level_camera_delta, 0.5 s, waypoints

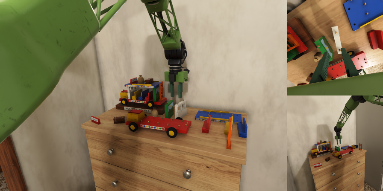R 153 272 898, 0 100 0, 76 0 -65, 36. Base. Camera 391, -2 27 96, 100 8 0

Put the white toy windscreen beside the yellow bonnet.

R523511506500502500500 B500500500
